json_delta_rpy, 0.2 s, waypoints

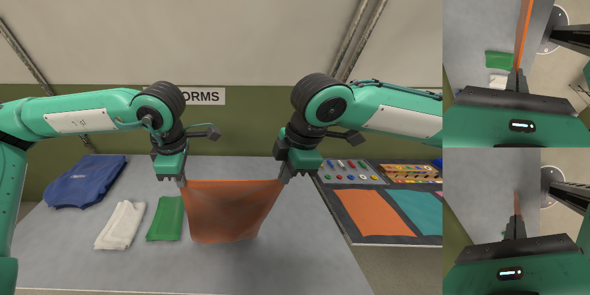R 381 -162 1254, -1 1 -100, -100 0 1, 3. L 380 105 1242, 0 0 -100, -100 0 0, 3. Base. Head 0 40. Camera 140 0 1561, 76 0 -64, 0 -100 0

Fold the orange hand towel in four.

{"right": {"position": {"x": 11.3, "y": 0.6, "z": -20.8}, "rotation": {"roll": 0.0, "pitch": 0.0, "yaw": 0.1}, "grip": 0.00}, "left": {"position": {"x": 10.3, "y": 1.7, "z": -20.7}, "grip": 0.00}, "base": {"forward": 0.0, "left": 0.1, "turn_left": 0.0}}
